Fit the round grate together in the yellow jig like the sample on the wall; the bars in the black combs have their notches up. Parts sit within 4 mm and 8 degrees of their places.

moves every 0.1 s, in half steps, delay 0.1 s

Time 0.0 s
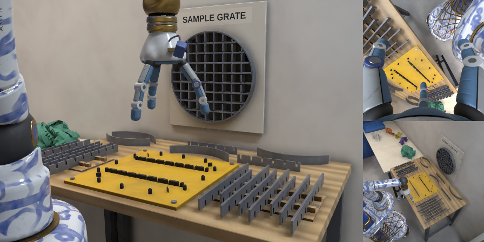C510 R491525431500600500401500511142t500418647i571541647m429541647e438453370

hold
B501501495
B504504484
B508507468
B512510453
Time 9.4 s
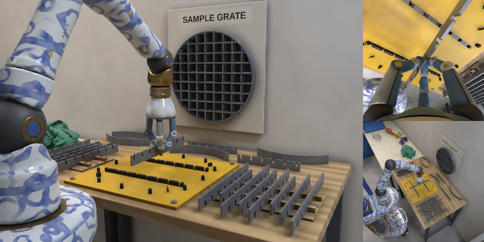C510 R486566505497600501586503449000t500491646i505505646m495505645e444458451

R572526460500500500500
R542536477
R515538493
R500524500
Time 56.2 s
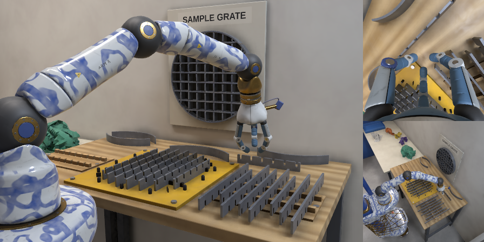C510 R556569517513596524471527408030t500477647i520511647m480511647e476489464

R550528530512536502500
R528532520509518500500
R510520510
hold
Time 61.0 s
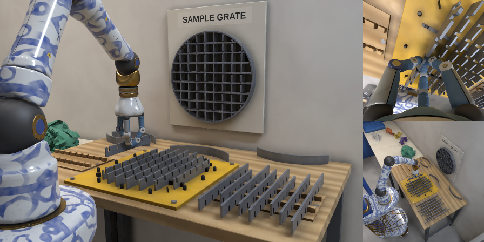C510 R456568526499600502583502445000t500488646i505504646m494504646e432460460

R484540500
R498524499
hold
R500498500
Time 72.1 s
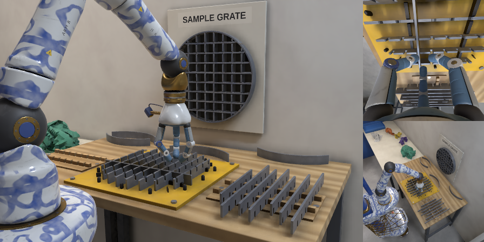C510 R497568488499600500592501540024t500481647i517510647m482510647e449456443

R597500455499570497500
R599500456499570497500
R597498455499568497500
R595502456501566498500
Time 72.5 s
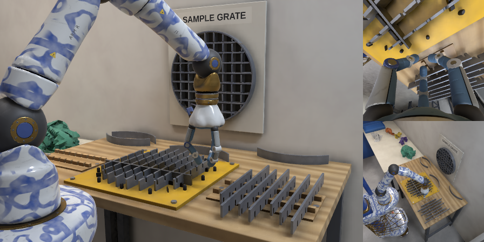C510 R518568479499600500599501489023t500481647i517509647m483510647e457460445

R591510459501564498500
R570520468499550497500
R539530483499526497500
R515528494499510497500
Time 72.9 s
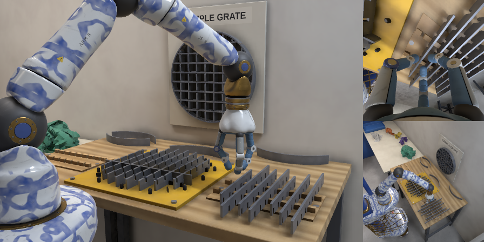C510 R535571471499600500587501450023t500481647i517509647m483510647e467467447

hold
hold
R498500499
hold
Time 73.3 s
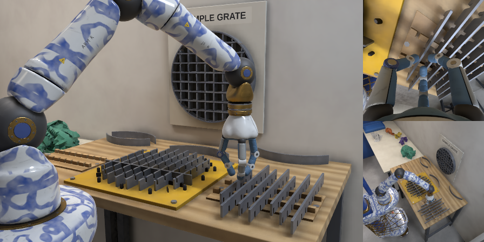C510 R536574471500600500586500448023t500481647i517509647m483510647e469469448

R500508500t500505500i496498500m505497500
R500522500
R498532499t500505500i495498500m505497500
R498532499t500505500i495497500m506497500
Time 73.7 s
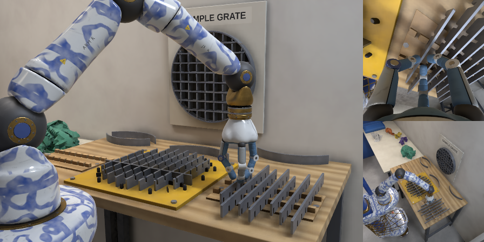C510 R536577471500600500586500448016t500485647i514508647m486508647e470470449

R499524502t500505500i495497500m505497500
R499512502t500505500i495497500m506497500
Rt500499500i497498500m506496499
Rt500502499i498499499m503498499
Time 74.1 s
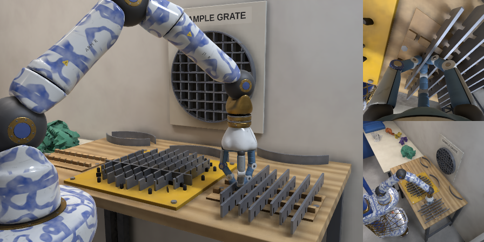C510 R535581471500600500586500448007t500488648i509506647m491506648e472472450

Rt500514493i485491490m515490489
Rt500525485i474484478m525484478
Rt500531478i468480468m532479467
Ri469481469
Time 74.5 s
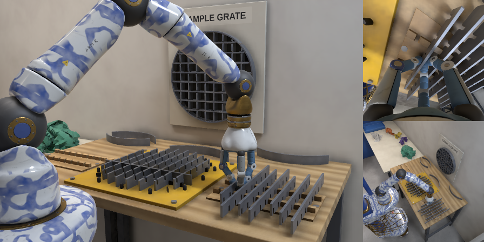C510 R535581471500600500586500448000t500489647i506505645m495505646e472472450

Rm530479469
Rt500529480m531480468
R501488498
R501470498
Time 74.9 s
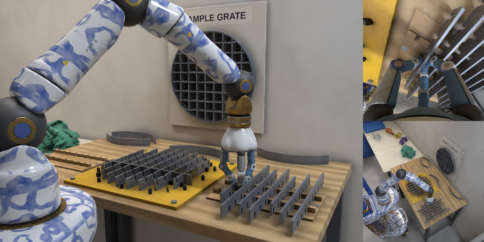C510 R535581471500600500586500449000t500490646i505505645m495505646e472472450

R500448500500498500500
R497432501
R485434503500490500500t500528480
R463450505499478502500
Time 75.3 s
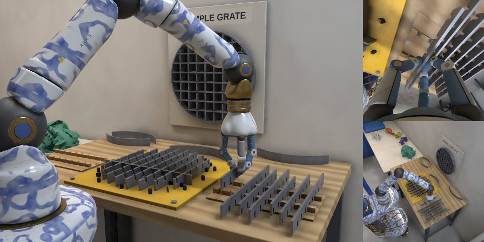C510 R535570471501600500587500450000t500490646i505505645m495505646e468468448

R439468512499462502500
R413486516499446502500
R399496518499438502500
R392498518499432502500
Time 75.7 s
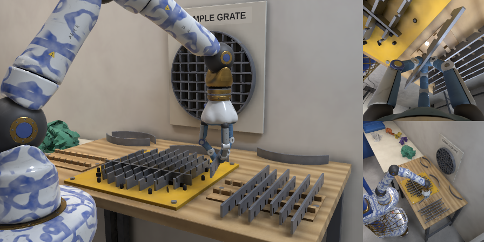C510 R520565474500600500598500479000t500490646i505505645m495505646e459460444

R391498520499432502500
R390498522498432504500
R391498520498432504500
R392498518500432504500
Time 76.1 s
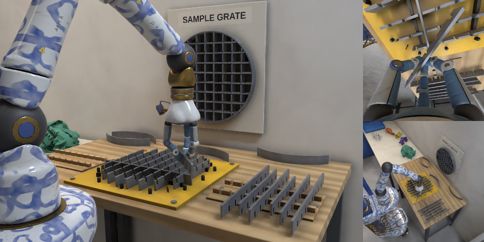C510 R497564478500600499596500529000t500490646i505505645m495505646e447454438

R394498519500432504500
R393500521500432504500
R400502520499438502500
R416508516499448502500
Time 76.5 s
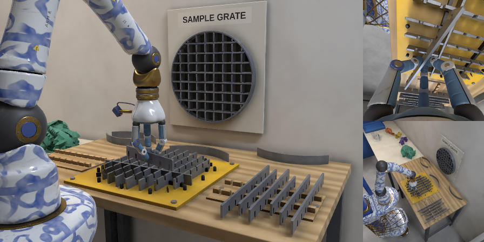C510 R474565482499600499570501571000t500490646i505505645m495505646e437450434

R441516511500464504500
R469526506500480504500
R487524502501492503500
hold
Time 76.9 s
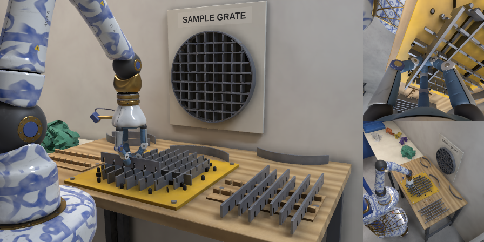C510 R464569484499600498552502586000t500490646i505505645m495505646e435449434

R500500500500500500500
hold
hold
R501508498501500498500
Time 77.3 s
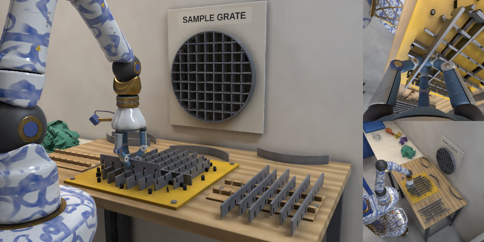C510 R464570484499600498551502586000t500490646i505505645m495505646e435450435

R501516498
R501520498501502498500
R501522498
R499522497
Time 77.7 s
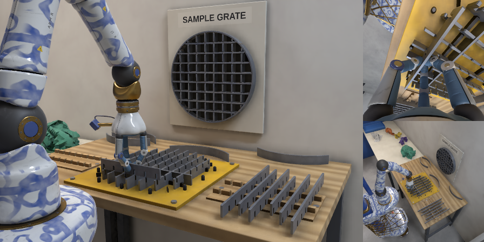C510 R464573484500600499552501585000t500490646i505505645m495505646e436450436

R500518500
hold
R500502500
hold
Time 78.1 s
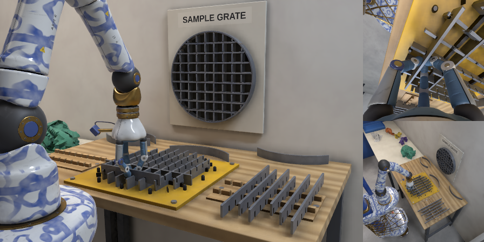C510 R464577484500600499552501585000t500490646i505505645m495505645e438451439

hold
Rt500525484i473483476m528482474
Rt500511494i487492492m513492491
Rt500499500i500500501m500500501
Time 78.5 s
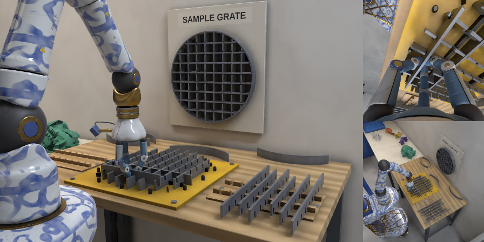C510 R464577484500600499552501585000t500490646i505505645m495505646e438451439

Rt500499500i501500500m499500500
Rt500499499i501501499m499501499
Rt500499499i501501499m498501499
Rt500497499i503502499m496502499
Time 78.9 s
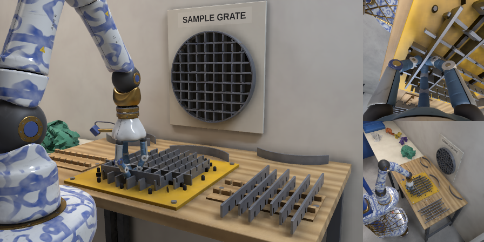C510 R464577484500600499552501585005t500487646i507506645m494506646e438451439

Rt500492500i507503501m490504501
Rt500493500i508503501m489504501
Rt500496501i510503502m488504502
Ri511503503m487503503
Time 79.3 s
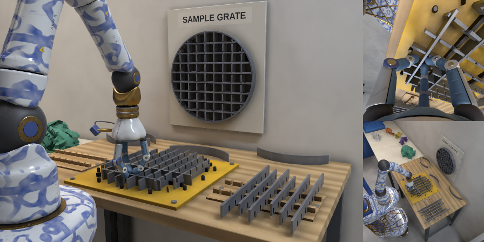C510 R464576484500600499552501585014t500480646i510508644m490508644e438451439

R500496500i511503503m487503503
R502490501i512503504m486503504
R505476498500502500500i514503504m485503504
R511462497500506500500i512503504m486503504
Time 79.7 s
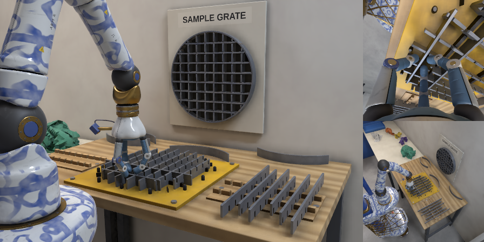C510 R464575484500600499552501585022t500480647i516510646m484509645e437451438

R544464490500524500500i502501501m498501501
R583472482500548500500i495499500m506499500
R611486476500564500500i493498499m508498499
R621494475501568498500i495498499
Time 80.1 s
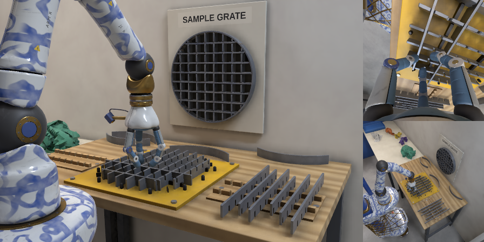C510 R476568481499600499571501570029t500480647i521511648m479511648e437450434

R624498474501570498500m503499499
R624500474501572498500e558524518
R624500474499572497500
R625500472499572497500
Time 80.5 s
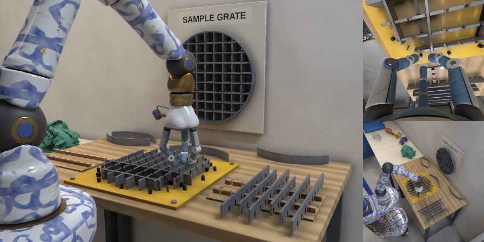C510 R502568476499600500597501525024t500480647i517510647m483510647e448454438

R624500474501572498500
R624500474501572498500
R618506476499568497500
R608512477499560497500
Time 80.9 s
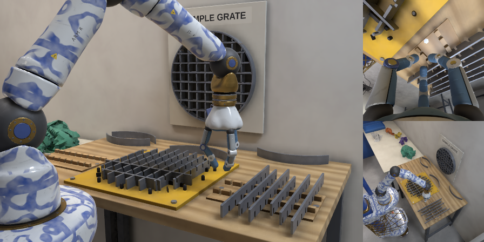C510 R529568470499600500596501473024t500480647i517510647m483510647e462462443

R574524486500542496500
R536534492502522496500
R512526500
hold
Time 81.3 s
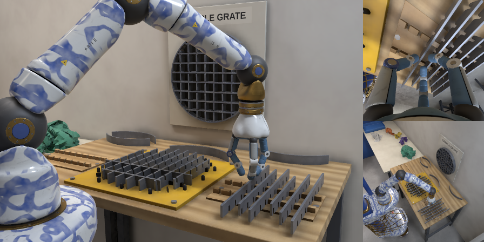C510 R542573467499600500586501449024t500480647i517510647m483510647e473471447

hold
hold
hold
R500514500498500499500t500502500i497499500m501499500
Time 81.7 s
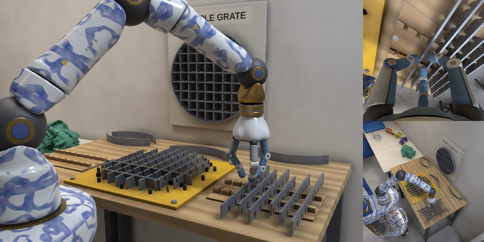C510 R542574467500600500586500449024t500480647i517510647m483510647e473472447

R499528497t500506500i495497500m504498500
R501534498i495497500
R500532500500502500500t500506500i494497499m504498500
R500518500t500506500i494497499m504497500
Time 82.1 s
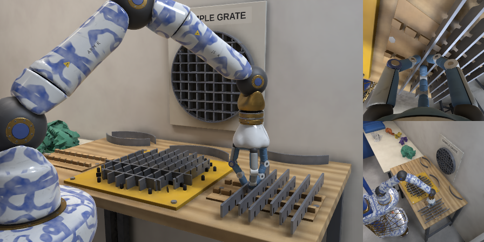C510 R542579467500600500586500449015t500485647i513507647m486508647e475474448

R500506500500500500500t500500499i495497500m504497500
Ri498498500m504498500
Ri501500499m505497499
Rm505497500
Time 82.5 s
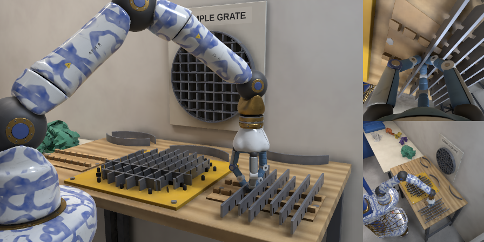C510 R542581467500600500586500448008t500485647i509505647m490506647e475475448

Rm505498500
Rm505497500
Rt500505498i493496497m507496495
Rt500516492i480488487m520488484
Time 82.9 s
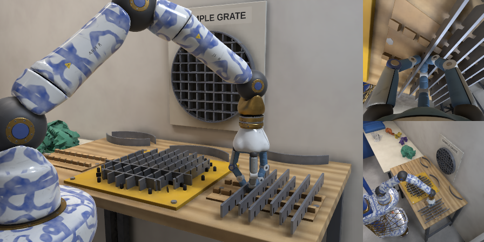C510 R542581467500600500586500448007t500485646i510506646m494504647e475475448

R500496500t500526484i469482474m529482471
R500480500t500527481i469482471m531481468
R498460499t500527481i469483471
R497440501500498500500t500527482
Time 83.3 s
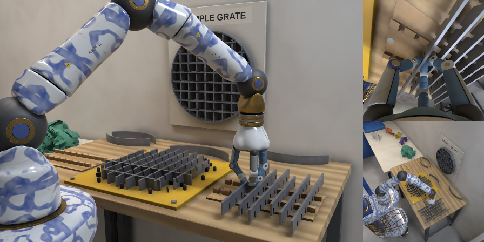C510 R542579467500600500586500448000t500488645i506503644m496503645e475474448

R493426505500494500500m531481469
R477436517500484500500
R455458528500470500500
R431480542499454502500
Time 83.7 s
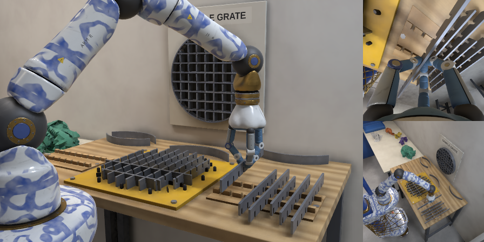C510 R539566469501600500590499456000t500489645i506503644m496503645e469468446

R414490553499440502500
R406496560499434502500
R403498561498432504500
R403498561498432504500
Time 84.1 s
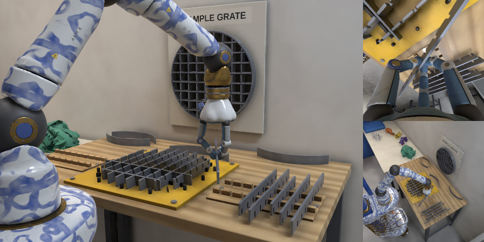C510 R520565481501600499600499499000t500489645i506503644m496503645e460462446

R403498561500432504500
R403498561501434503500
R404498559501432503500
R403498561499432502500
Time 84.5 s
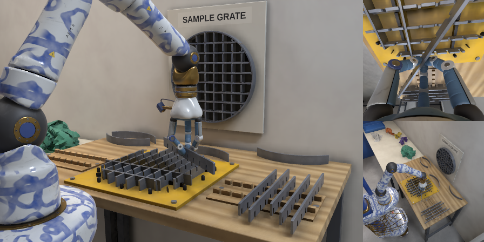C510 R500565493500600499588501547000t500489645i506503644m496503645e452458446

R408498559499436502500
R419504552500444504500
R435510540500454504500
R461520525501472503500
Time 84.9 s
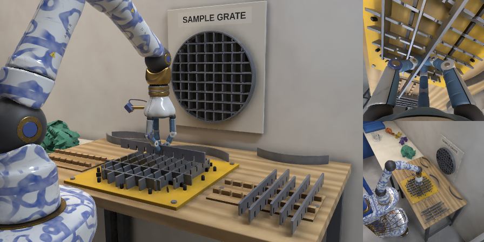C510 R481565505499600498559502580000t500489645i506503644m496503645e446457448

R482524513500488500500
R495516502500496500500
hold
hold
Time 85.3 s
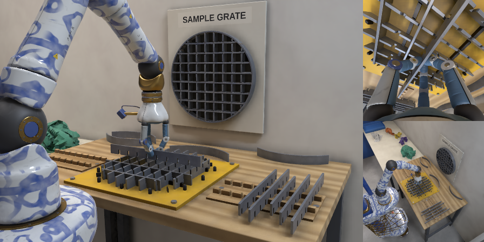C510 R477570507499600498551502586000t500489645i506503644m496503645e446458451

R500498500
R500500500
R500506500504502500500
R501514498507504499500
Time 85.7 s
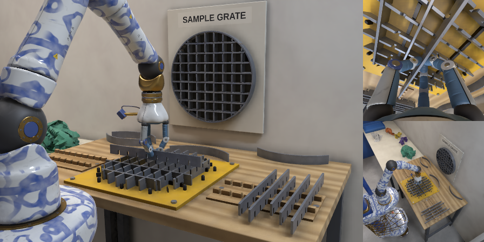C510 R477570507499600498551502586000t500489645i506503644m496503645e447459451

R501520498
R501522498
R500520500
R500516500
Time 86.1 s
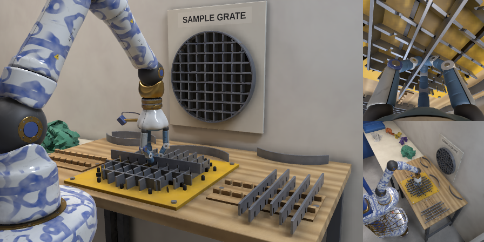C510 R478575507499600501553499585000t500489645i506503644m496503645e448459452

R498510499
R500502500
hold
hold
